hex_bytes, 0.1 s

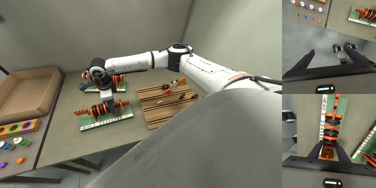R -160 498 334, 0 100 0, -30 0 95, 56. L -399 244 -21, 0 100 0, 79 0 61, 128. Base. Head -38 49. Camera 588, 0 76 65, 100 0 0

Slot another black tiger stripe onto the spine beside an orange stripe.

7FF8007948008008008F0800800800800800800000800800800800800
